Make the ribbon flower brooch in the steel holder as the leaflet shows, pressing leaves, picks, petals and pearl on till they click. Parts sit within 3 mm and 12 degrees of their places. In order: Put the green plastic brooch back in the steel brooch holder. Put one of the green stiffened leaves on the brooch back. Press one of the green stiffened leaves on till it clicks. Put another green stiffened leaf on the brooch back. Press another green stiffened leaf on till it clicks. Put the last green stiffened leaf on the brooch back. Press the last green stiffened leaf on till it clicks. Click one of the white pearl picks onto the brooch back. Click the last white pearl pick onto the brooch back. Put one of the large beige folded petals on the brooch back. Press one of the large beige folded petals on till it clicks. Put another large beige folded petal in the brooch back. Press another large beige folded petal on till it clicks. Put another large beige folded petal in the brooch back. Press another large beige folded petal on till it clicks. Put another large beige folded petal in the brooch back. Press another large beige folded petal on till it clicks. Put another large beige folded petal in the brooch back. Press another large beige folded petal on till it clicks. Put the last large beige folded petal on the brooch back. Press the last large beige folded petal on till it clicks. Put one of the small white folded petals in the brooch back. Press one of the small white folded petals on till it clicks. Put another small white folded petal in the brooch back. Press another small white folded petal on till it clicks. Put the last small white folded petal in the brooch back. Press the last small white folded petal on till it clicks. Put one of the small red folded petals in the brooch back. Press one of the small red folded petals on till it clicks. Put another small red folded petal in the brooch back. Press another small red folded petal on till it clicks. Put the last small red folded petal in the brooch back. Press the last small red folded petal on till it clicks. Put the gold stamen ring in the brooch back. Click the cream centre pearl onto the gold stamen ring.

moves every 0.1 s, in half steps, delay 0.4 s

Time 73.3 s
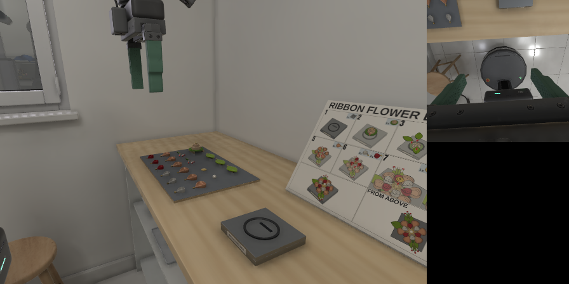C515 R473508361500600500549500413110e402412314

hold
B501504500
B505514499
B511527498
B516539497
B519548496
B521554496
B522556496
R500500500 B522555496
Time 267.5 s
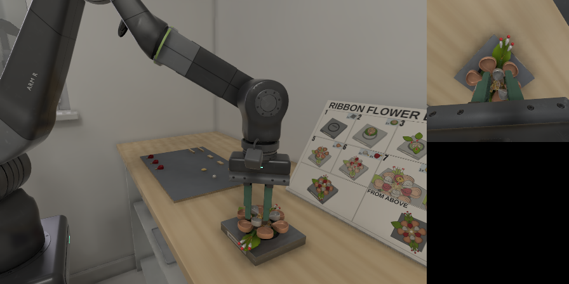C515 R524572361500600500401500511024e450457369

R506504513500420500500
R502512505500462500500
R499514502
R497512501
R497510501
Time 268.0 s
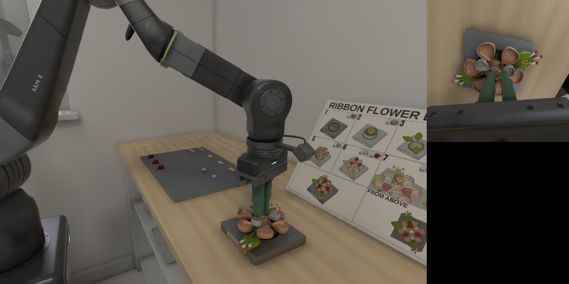C515 R527572366500600500436500423010e452458371

R497514501
R499516502501500498500
hold
hold
R499492502502502501519
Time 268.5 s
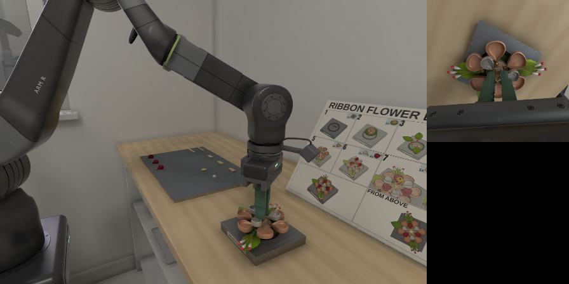C515 R527575367500600500450500413010e454460371

R495474504
R486466517501498498500
R469474538501494498500
R451486566501488498500
R433494589500482500500
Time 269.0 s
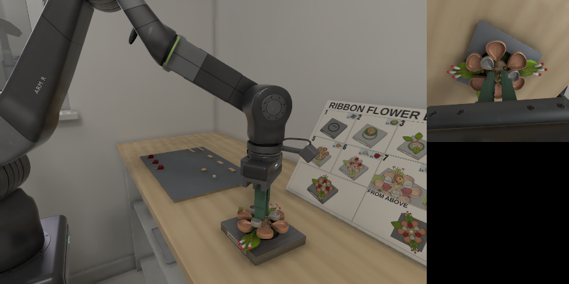C515 R527574367499600500450499413010e453460371

R425498600500478500500
R423498603500474500500
R423498603500468500500
R424498602502466501500
R424500602502464501500
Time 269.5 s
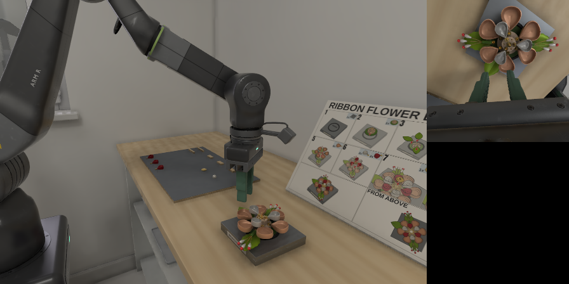C515 R517569381500600500458500409029e444454376

R424500602502464501500
R424498602500464500500
R424498602500466500500
R424498602502466501500
R426500603502464501500
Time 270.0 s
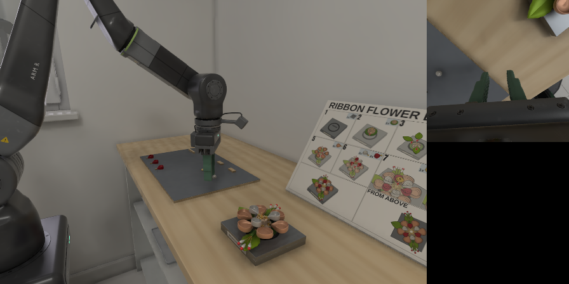C515 R497569409500600500486500401029e430449386

R426500603502466501500
R426500603502470501500
R427500601502474501500
R429506597502480501500
R442524578502486501500
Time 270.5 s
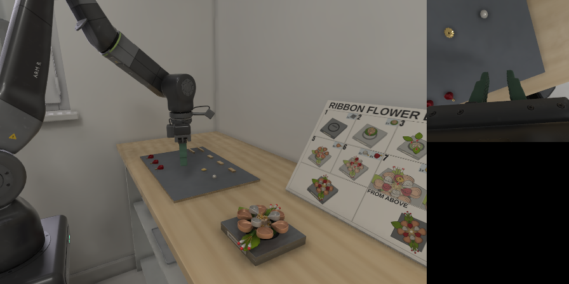C515 R478569434501600500516500401029e420449396

R460542553501492503500
R481542529501496503500
R495534509
R498518499
hold
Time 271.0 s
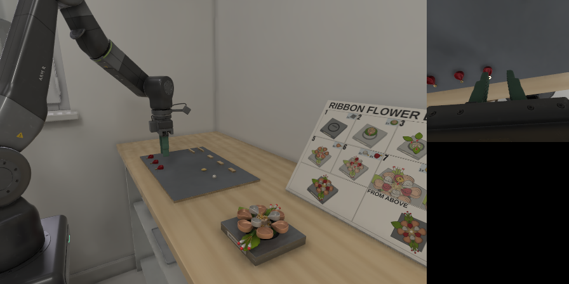C515 R457572462501600500540500408029e413452408

hold
hold
hold
hold
R501498494
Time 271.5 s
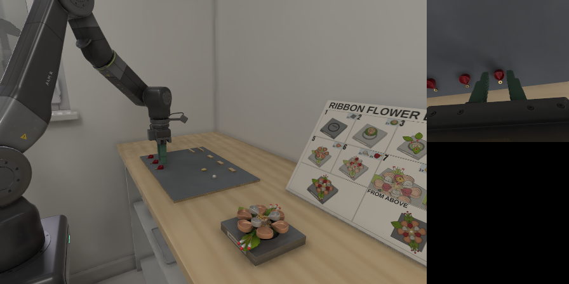C515 R454579466499600500542500409029e414455414

hold
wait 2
R498512499501494498500
R497524501501488498500
R498524499500490500500
R501516498
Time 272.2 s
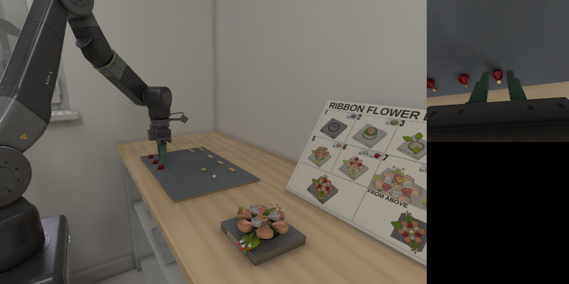C515 R454579466499600500542500409029e414455414

R501508498
R498502499
R498500499
R499500497500500500497
hold
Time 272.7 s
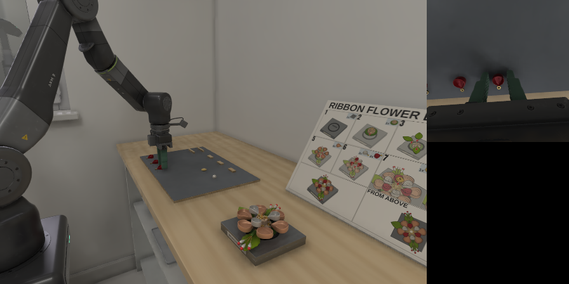C515 R454584466500600500547500412029e415457417

hold
hold
R499498497500500500497
hold
R501498498500500500497
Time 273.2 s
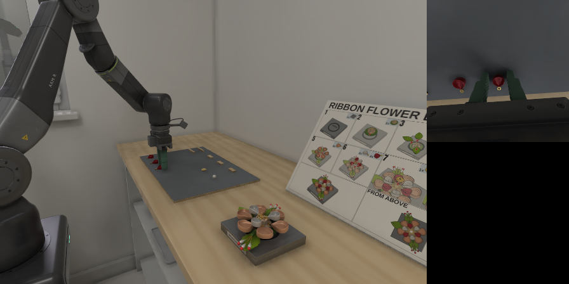C515 R454585466500600500547500412029e415457417

hold
R498498499501500498497
hold
R499494497
R499488497
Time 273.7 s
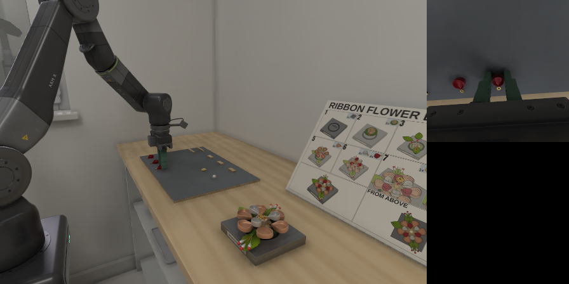C515 R454585466500600500547500412021e415458417

R499480497
R499472497
R499474497
R499484497
hold
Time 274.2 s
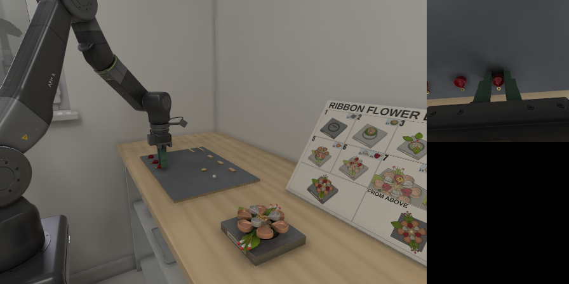C515 R454583466500600500547500412020e415457416

hold
hold
R512476484
R527454465500498500500
R548448440502494501500
R567458418500492500500
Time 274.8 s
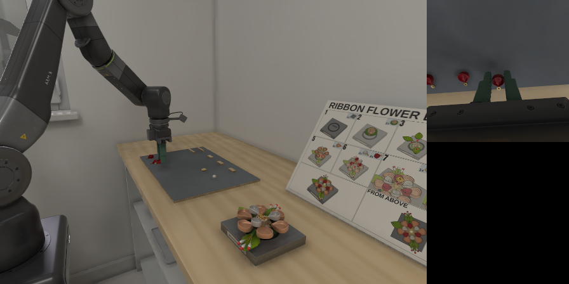C515 R454579466500600500547500412020e413455414

R578476407500490500500
R580492403500486500500
R581500401498484499500
R581498401498482499500
R581498401498478499500
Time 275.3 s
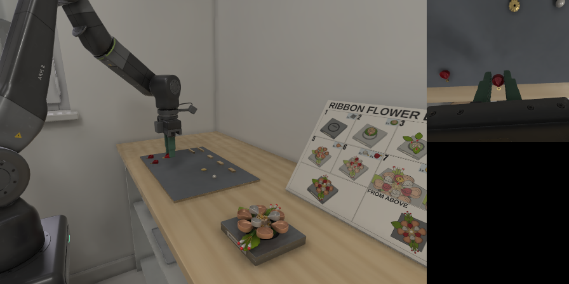C515 R467569452500600501551501414020e415450403

R581500401498476499500
R580500403498476499500
R580500403498476499500
R581500401499478497500
R581500401499480497500
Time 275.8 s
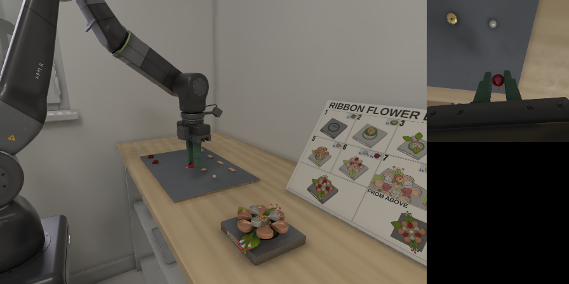C515 R489569425499600501565501424020e425449393

R580500403498482499500
R580498403500484500500
R579498405500486500500
R575500409498490499500
R559504428498494499500
